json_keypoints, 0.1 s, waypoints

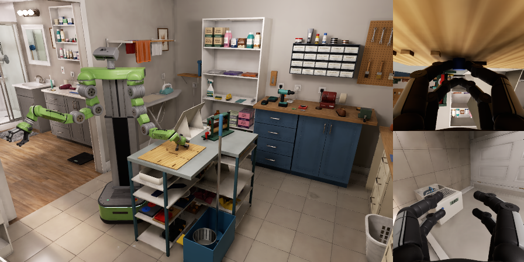R 547 -554 193, 56 -43 -71, 56 -43 71, 53, tips 19 -34 146, 18 35 146, -18 35 146, -18 -34 146. L 224 606 39, -72 39 -57, -48 -88 0, 17, tips 18 17 146, 18 -16 145, -18 -5 146, -18 5 146. Base. Camera 2200 646 896, -94 2 -35, 2 100 1
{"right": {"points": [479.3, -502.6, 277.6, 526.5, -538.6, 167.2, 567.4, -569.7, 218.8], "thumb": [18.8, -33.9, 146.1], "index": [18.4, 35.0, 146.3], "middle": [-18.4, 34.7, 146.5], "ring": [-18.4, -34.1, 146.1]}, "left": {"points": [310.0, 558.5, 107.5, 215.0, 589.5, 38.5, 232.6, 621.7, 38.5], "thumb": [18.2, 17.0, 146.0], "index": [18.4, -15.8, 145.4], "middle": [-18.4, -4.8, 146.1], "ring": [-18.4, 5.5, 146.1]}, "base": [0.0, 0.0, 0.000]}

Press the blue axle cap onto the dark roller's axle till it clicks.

{"right": {"points": [479.1, -502.9, 277.2, 526.4, -538.9, 166.7, 567.5, -570.2, 218.9], "thumb": [18.8, -34.1, 146.2], "index": [18.4, 34.9, 146.3], "middle": [-18.4, 34.6, 146.5], "ring": [-18.4, -34.4, 146.1]}, "left": {"points": [309.9, 558.9, 124.7, 218.5, 596.4, 55.7, 229.0, 615.6, 55.7], "thumb": [18.2, 1.1, 139.1], "index": [18.4, 5.3, 135.9], "middle": [-18.4, 17.7, 133.3], "ring": [-18.4, -16.5, 133.9]}}
